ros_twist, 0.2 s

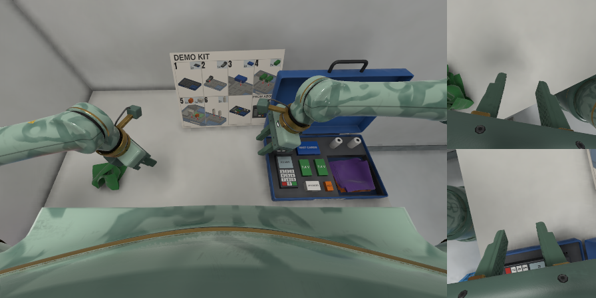R 343 -114 212, 0 38 -92, 100 2 1, 39. L 307 227 200, 16 -12 -98, -63 -78 -1, 41. Base. Head 0 63. Camera 96 0 671, 45 0 -89, 0 -100 0

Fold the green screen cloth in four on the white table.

right_twist: {linear: {x: -0.009, y: 0.030, z: -0.007}, angular: {x: 0.25, y: 0.00, z: 0.00}}
right_gripper: {position: 0.039}
left_twist: {linear: {x: -0.002, y: 0.190, z: -0.032}, angular: {x: -0.03, y: -0.04, z: 0.57}}
left_gripper: {position: 0.041}
cmd_vel: {linear: {x: 0.000, y: 0.000}, angular: {z: 0.00}}
head: {pan: 0.00, tilt: 0.00}
